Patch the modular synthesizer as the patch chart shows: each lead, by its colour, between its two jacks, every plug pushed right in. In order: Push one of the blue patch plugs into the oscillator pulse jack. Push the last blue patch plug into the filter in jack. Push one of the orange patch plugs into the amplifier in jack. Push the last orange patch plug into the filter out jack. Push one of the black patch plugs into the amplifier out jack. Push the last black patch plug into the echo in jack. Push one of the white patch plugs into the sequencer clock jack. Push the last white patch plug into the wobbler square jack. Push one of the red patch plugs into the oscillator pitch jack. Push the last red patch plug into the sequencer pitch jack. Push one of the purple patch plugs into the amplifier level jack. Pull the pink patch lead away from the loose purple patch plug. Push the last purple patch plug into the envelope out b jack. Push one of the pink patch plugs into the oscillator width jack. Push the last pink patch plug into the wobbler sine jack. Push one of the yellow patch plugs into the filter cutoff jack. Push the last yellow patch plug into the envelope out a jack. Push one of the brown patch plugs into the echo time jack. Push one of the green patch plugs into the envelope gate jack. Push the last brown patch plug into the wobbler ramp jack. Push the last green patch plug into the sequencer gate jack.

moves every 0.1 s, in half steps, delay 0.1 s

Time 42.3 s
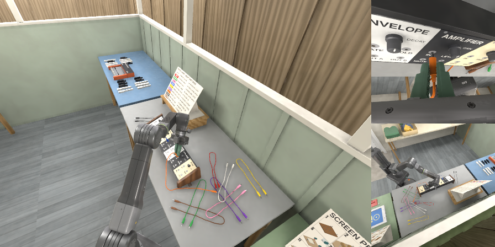C541 R490729435485584448582481446009e461642389

R504514501
R504516501
R506518502
hold
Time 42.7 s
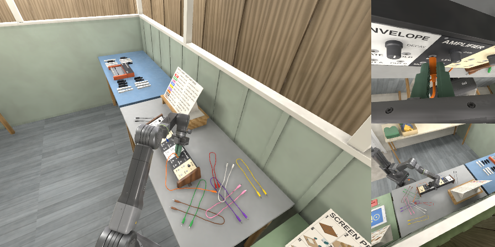C541 R490730435485584448582481446009e462643390

hold
R501506498
R499500498502500499510
R499500498502500499509
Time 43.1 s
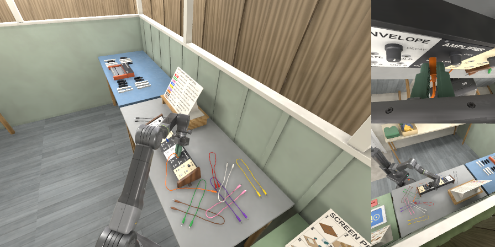C541 R491731435485584448582481446009e462643390

hold
hold
hold
hold
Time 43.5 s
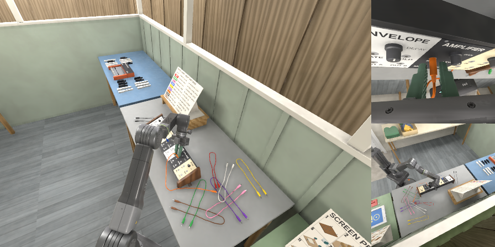C541 R491731435485584448582481446018e462643389

R499494498
R500484506
R504468516
R504450522
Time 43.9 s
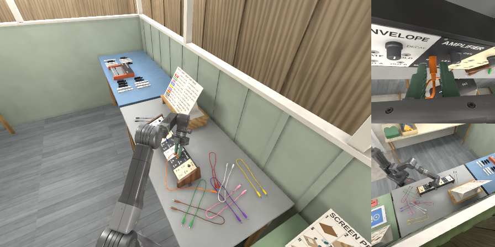C541 R491729436486585449582481446018e462643389

R502434523
R498416522507502496500
R497404518517504490508
R511406505529512477500
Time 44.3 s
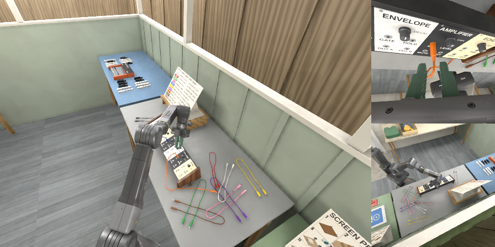C541 R491713442487587452581481444018e460638386

R532422490538524463500
R553444459528534454500
R568466430514542450500
R574490415508544448500
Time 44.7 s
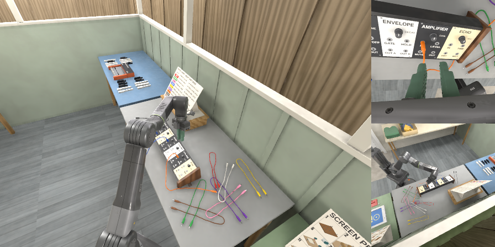C541 R497699438504596471565476428018e457623373

R576504407506544450500
R576522407505542452500
R577536410507538452500
R576548415511532453500
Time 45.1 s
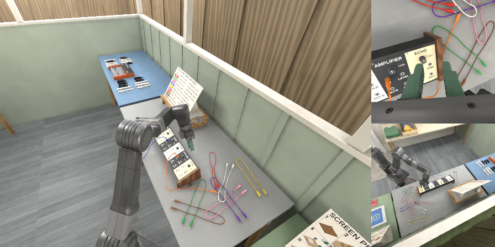C541 R514699419529591471526463411026e457613360

R572556421516528457500
R569564426523524463500
R563572431528520468500
R555578437531516478500
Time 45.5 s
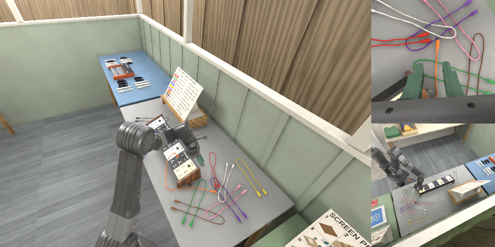C541 R530711402551582473495472404026e460611355

R547582443531514486500
R536582452527510493500
R525578461519506497500
R517568476511504499500
